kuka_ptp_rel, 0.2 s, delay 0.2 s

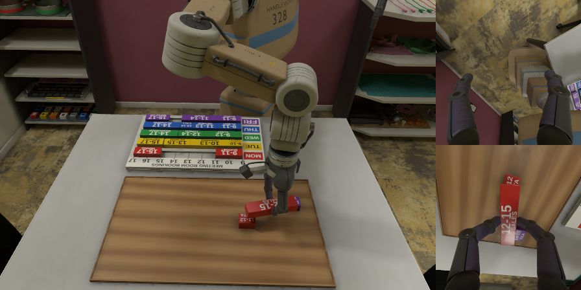R joints 102 76 -114 96 -77 4 -22, 303 -515 74, -5 4 -100, -66 75 6, 24, tips 0 -20 146, 0 20 147. L joints 139 32 -115 117 -75 36 -99, 338 240 292, 0 0 -100, 0 -100 0, 126, tips 0 75 146, 0 -74 147. Torso joints 464. Base. Camera 451 -1023 661, -39 67 -63, 86 51 0

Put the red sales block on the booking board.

R: PTP_REL {A1 -1.71, A2 -0.10, A3 0.86, A4 11.62, A5 0.13, A6 -1.74, A7 6.10}
R: GRIP(9.1)
